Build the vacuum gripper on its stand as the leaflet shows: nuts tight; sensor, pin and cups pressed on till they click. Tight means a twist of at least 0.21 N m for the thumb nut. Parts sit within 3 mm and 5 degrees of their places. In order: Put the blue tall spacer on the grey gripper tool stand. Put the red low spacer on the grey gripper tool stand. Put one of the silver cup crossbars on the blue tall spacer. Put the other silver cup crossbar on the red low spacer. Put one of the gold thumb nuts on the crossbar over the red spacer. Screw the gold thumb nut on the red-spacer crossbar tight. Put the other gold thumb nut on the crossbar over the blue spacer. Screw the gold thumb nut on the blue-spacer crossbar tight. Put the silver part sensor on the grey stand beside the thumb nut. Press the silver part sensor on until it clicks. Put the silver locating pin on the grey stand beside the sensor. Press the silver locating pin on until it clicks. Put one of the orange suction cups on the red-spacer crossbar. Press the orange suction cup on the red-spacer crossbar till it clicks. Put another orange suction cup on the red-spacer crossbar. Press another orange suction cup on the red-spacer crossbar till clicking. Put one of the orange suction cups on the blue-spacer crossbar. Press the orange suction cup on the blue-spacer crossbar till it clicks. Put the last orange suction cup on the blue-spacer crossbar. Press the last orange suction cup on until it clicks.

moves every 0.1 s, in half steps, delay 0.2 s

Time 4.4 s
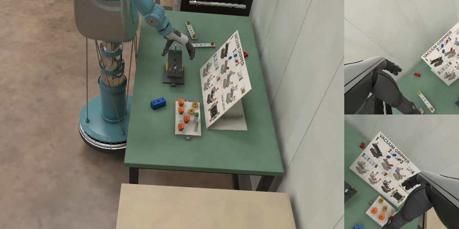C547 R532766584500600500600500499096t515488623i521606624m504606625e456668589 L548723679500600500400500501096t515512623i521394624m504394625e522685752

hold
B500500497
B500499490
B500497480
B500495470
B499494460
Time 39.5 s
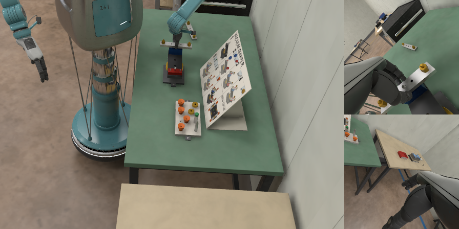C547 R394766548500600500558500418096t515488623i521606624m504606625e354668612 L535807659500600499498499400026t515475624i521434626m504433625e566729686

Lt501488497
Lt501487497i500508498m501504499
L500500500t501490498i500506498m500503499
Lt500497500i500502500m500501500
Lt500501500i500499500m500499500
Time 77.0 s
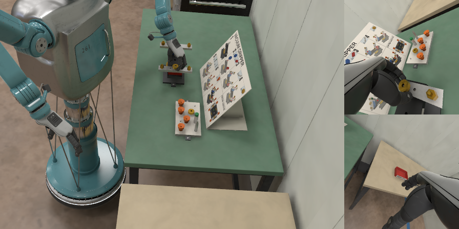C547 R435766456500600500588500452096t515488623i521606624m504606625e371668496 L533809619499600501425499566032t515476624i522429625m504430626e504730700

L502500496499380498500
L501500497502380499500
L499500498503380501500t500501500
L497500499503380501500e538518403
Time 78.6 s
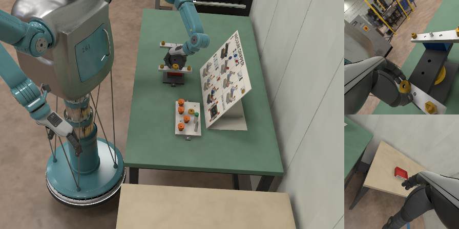C547 R435766456500600500588500452096t515488623i521606624m504606625e371668496 L534809619500600500595500468036t515479624i522428625m504428626e526735662

L499498503497380499500
L499500503497388499500
L498498501498430501500
L497500499498474501500
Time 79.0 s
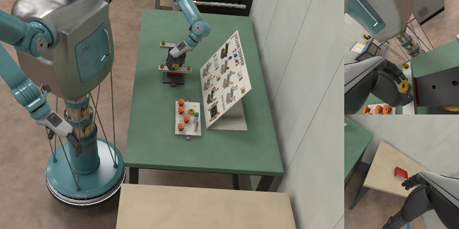C547 R435766456500600500588500452096t515488623i521606624m504606625e371668496 L534809619500600500585499552036t515479624i522428625m504428626e520735679

hold
hold
Lt500497500i500502500m500503500
Lt500495500i500505500m500506500
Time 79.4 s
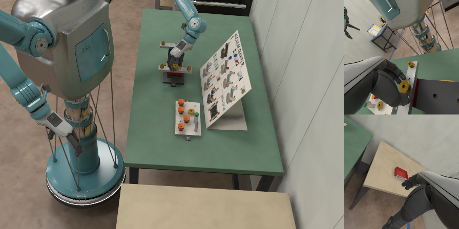C547 R435766456500600500588500452096t515488623i521606624m504606625e371668496 L534809619500600500572500569036t515479624i522428625m504428626e516735686

hold
L502500499502502499500t500496500i500505500m500504500
L500498500500508500500t500494499i499504499m500502499
L500498500500520500500t501486496i499509497m500505498
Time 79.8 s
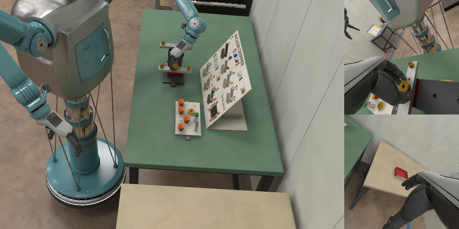C547 R435766456500600500588500452096t515488623i521606624m504606625e371668496 L534809619500600500573500569028t515475624i522432625m504432626e516735686

L502500499500556500500t502480494i499513496m501507497e527502454
L502500499500596500500t501484495i500511497m501506498
L502500499500616500500
L501500497502620499500t500486496i499510497
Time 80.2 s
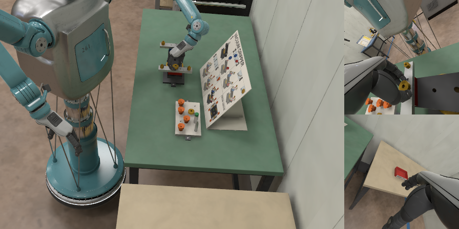C547 R435766456500600500588500452096t515488623i521606624m504606625e371668496 L534809619500600500589500545022t516471624i521434625m504435625e518735681

L499500498502620499500t500487497i499509498e526492422
L499500498502622499500t499488497m500504499
L501500497502622499500t499488497i500508498
L501500497500622500500t499490497i500506498m500503499
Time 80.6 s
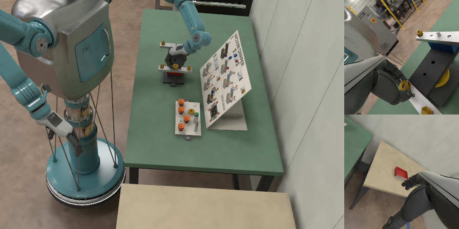C547 R435766456500600500588500452096t515488623i521606624m504606625e371668496 L534809619500600500592500461022t516472624i521434625m504435625e525735664

L499500498500620500500t499492498i500505499m500503499
L499500498502620499500t498494498i499504499m500502499e505476488
L499500498502622499500
L499500498500622500500t498494499
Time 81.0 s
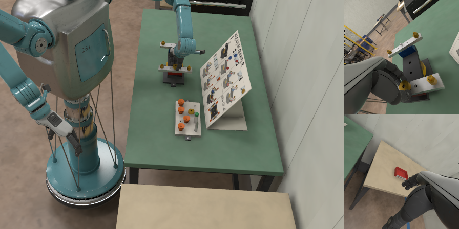C547 R435766456500600500588500452096t515488623i521606624m504606625e371668496 L534809618500600500529500404023t516472624i522434625m504435625e527733656

L497500499500620500500t499492499i500505499
L498500501500618500500t499490498i500507498m500503499
L498500501500618500500
L497500502498618501500t499491498i500506499m500504500e471494593
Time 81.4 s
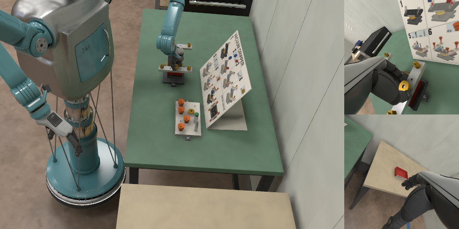C547 R435766456500600500588500452096t515488623i521606624m504606625e371668496 L534809618500600500444500417023t515472624i521433625m504434625e527729658

L497502502498620501500t499492498i500505499e450518624
L497502502500620500500t499493498m501503499e430528638
L498500504500620500500t499496499i500504499e415520631
L499502503500616500500t499497499i500503499m501502499
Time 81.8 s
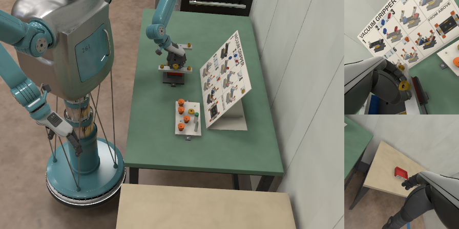C547 R435766456500600500588500452096t515488623i521606624m504606625e371668496 L534809618500600500402499479023t515472624i521434625m503434626e522728677

L500502504498602501500t499498500i500502500
L500502504498586501500
L499502503498574501500t500495499i499504499
L501500502497548502500t500496499i499504499
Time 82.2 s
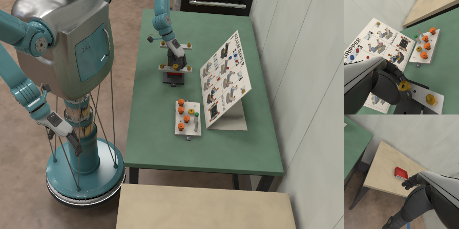C547 R435766456500600500588500452096t515488623i521606624m504606625e371668496 L533809618500600501423499564024t515472624i522433625m504434625e507729698

L501500502498520501500t500498499i499503499
Li500502500m500502500
L501500502500500500500
Lt499496499i500503499
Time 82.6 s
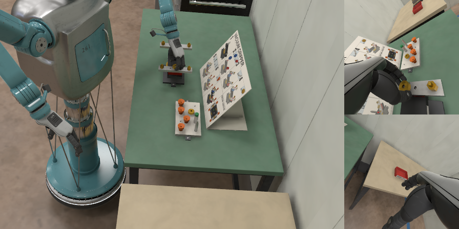C547 R435766456500600500588500452096t515488623i521606624m504606625e371668496 L533809619500600500445500583024t515473624i521433625m504434625e503728701

Lm500502499
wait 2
Lt500498500i500502500m500501500
L500500500500498500500t500499500i500501500m500500501
L500500500500492500500t500501500i500499500m500499500
L500500500500484500500t500502500i500498500m500498500
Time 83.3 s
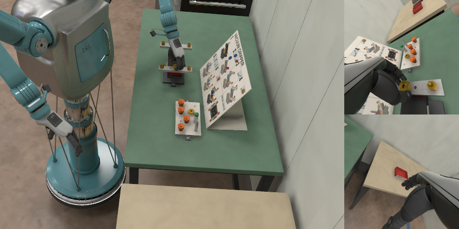C547 R435766456500600500588500452096t515488623i521606624m504606625e371668496 L534809619500600500445500583024t515472624i522433625m504434625e503728702

L498502501501458502500t500503500i500498500m500498500e502514496
L500500500500432500500t500503500i500497500m500497500
L501500497500412500500t500503500i500496500m500496500
L502498496499396498500
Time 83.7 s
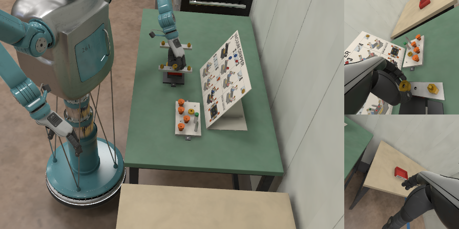C547 R435766456500600500588500452096t515488623i521606624m504606625e371668496 L533809619500600500433499574028t515474624i522431626m504432626e503730701

L501500497499386498500t500502500i500499500m500497500e570522410
L501500497500380500500
L502498499502380499500m500499499
L500500500503380501500t500501500i499500500
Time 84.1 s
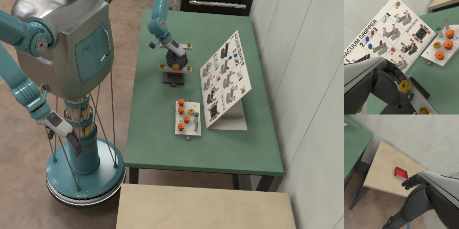C547 R435766456500600500588500452096t515488623i521606624m504606625e371668496 L534809619500600499401500511035t515477624i522427626m504428626e513734690

L499502498503380501500e539510401
L499502498501380502500e536472400
L502498499503380501500e531446410
L503496501503378501500e518460436
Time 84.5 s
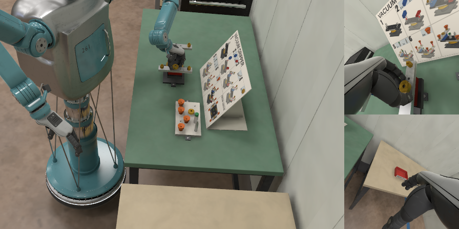C547 R435766456500600500588500452096t515488623i521606624m504606625e371668496 L534809618500600499421499439036t515478624i521427626m504427625e523739669

L502496499501378502500e508480463
L500498500499378503500e503492485
L501500502498380501500
L501500502500380500500
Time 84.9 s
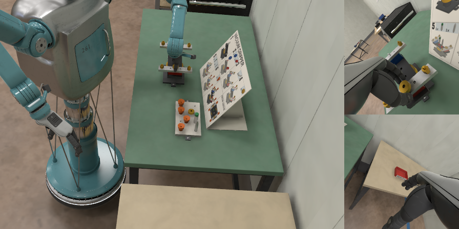C547 R435766456500600500588500452096t515488623i521606624m504606625e371668496 L534809618501600500508500400036t515478624i521427625m504427625e528732656

L501500502500382500500
L501500502500382500500
L501500502500380500500
L499500503500380500500
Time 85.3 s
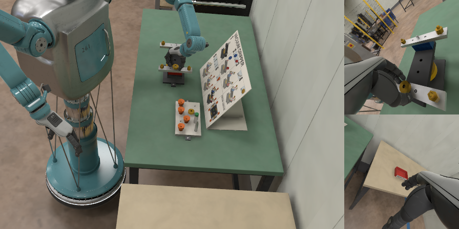C547 R435766456500600500588500452096t515488623i521606624m504606625e371668496 L534809619500600500582500442036t515478624i521427625m504427625e527734659

L499500503497382499500
L498500501497382499500
L498500501498394501500
L498498501498438501500
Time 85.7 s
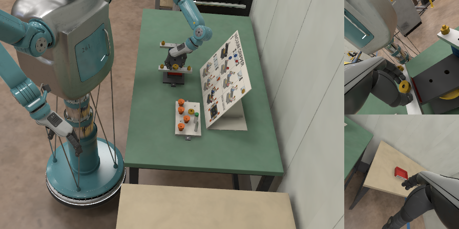C547 R435766456500600500588500452096t515488623i521606624m504606625e371668496 L534809619500600500597500526036t515478624i521427625m504427625e522735675

hold
hold
hold
L500502500t500497500i500504500m500503500
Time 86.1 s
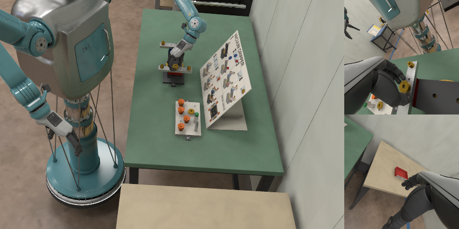C547 R435766456500600500588500452096t515488623i521606624m504606625e371668496 L534809619500600500573500569036t515478624i521427625m504427625e516734686

Lt500495500i500505500m500504500
L500502500i500506500m500504500
L500500500502502499500t500496500m500504500
L500500500502506499500i500503499m500501500
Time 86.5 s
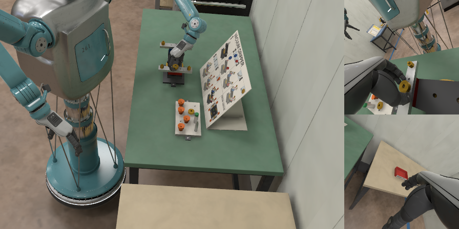C547 R435766456500600500588500452096t515488623i521606624m504606625e371668496 L534809619500600500573500568032t515476624i521430626m504429625e516735685

L500500500500518500500t501488497i500509497m500503499
L500502500500558500500t502480494i500514496m500505498
L502502499500596500500i500514496e538504427
L501500497500616500500i499514496m501505498
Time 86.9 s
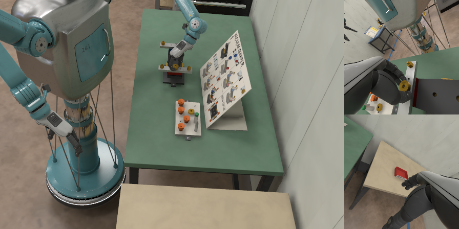C547 R435766456500600500588500452096t515488623i521606624m504606625e371668496 L534809619500600500577500564025t515473624i521433625m504433625e517735684

L501500497500622500500t501484495i499512497m501504499
L501500497502622499500t500485496i499511497e527494419
L501500497502622499500t500486496
L499500498502622499500t499488497i499509498m500503500
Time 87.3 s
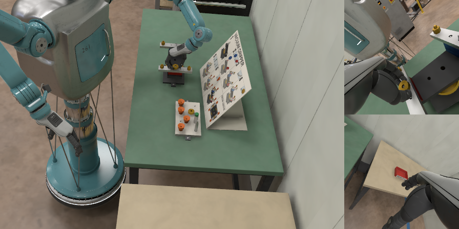C547 R435766456500600500588500452096t515488623i521606624m504606625e371668496 L534810619500600499600500492022t516471624i521434625m504434624e524736668

L499500498502620499500t499489497i499508498m500502500
L499500498500620500500t499491498i500507499m500501500
L498500497500622500500t499492498i500506498e504478484
L497500499502622499500t499494499i500505499
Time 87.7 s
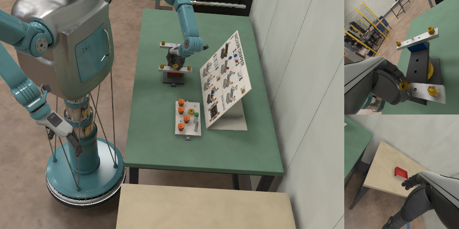C547 R435766456500600500588500452096t515488623i521606624m504606625e371668496 L534809619500600500558500419023t516472624i521434625m504434625e527734657

L497500499502620499500t498496499i500504499m500500499
L497500499500620500500
L497502499500622500500t498496499i500503499
L496502500500622500500t499495499i499504499
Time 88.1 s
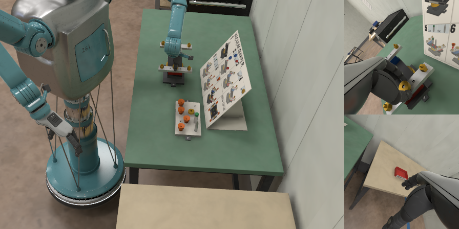C547 R435766456500600500588500452096t515488623i521606624m504606625e371668496 L534809618500600500474500403024t516472624i521434625m504434625e528730656

L496502500499620503500t499493498i499505499m500501500e472498595
L497502502499620503500t500491498i499506499e452518623
L497502502498620501500i500507498m500502500e430528641
L498500504497622499500t499491498i500508498m500503500e414518634
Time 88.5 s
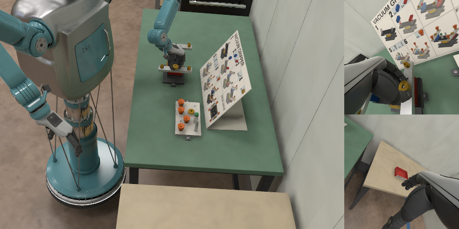C547 R435766456500600500588500452096t515488623i521606624m504606625e371668496 L534810618500600500409500458024t515472624i521434625m504433624e525727669

L499500505499620498500
L498500504499604498500
L499502503498586501500t499493498i499506498m501502499
L500502504498576501500t499495499i499505499
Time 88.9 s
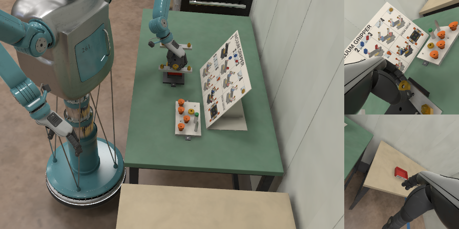C547 R435766456500600500588500452096t515488623i521606624m504606625e371668496 L534810618500600501409499542023t516472624i521434625m504434625e510730695

L502500503497550499500m501501500
L501500502497520499500t499494499i500506499m500502500
L501500502498504501500
Lt499495499i500505499
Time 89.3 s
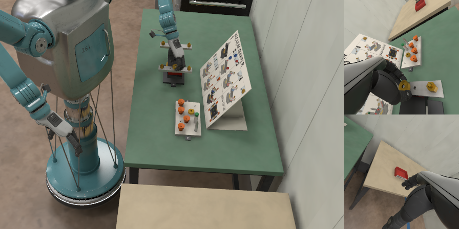C547 R435766456500600500588500452096t515488623i521606624m504606625e371668496 L533810619501600501443500582024t516472624i521433626m504433625e503728701

Lt499496499m500501499
Lt499497499i500503499
Lt499499500i500502500m500501500
L501500502500498500500t500501500i500499500m500500501
L500500500500494500500m500499500
L500502500500488500500t500502500i500498500m500498500
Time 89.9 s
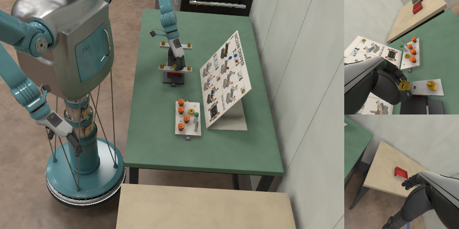C547 R435766456500600500588500452096t515488623i521606624m504606625e371668496 L533810619500600500445500583024t516472624i522433626m504433625e503728701

L500502500501464502500t500502500i500498500m500497500
L500500500501436502500t500505500i500495500m500495500
L499498498500420500500m500497500
L501498497499404498500i499497499m500498500
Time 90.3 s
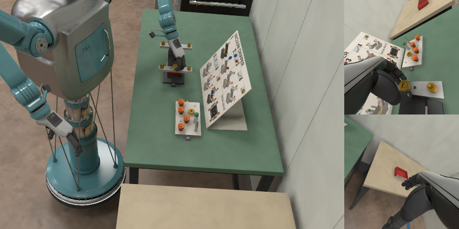C547 R435766456500600500588500452096t515488623i521606624m504606625e371668496 L534810619500600500434499575028t515474624i522431626m504431625e504729701

L501500497499388498500i499500499
L501500497500380500500
L501500497502378499500e566526387
L501500497503378501500
